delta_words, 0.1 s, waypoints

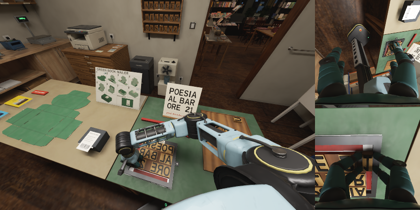R -131 621 194, 1 100 0, -97 1 26, 24, tips 19 -20 131, 19 20 131, -19 20 131, -19 -20 131. L -472 306 -89, 36 92 16, 28 -27 92, 112, tips 19 66 131, 19 -66 131, -19 -66 131, -19 66 131. Base. Camera 655, 0 70 72, 100 0 0

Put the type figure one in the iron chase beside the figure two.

R up 2 tipnear 2 tipright 7 open 6t500496500i500503500m500504500r500497500 L away 1 tipaway 0 B500500500
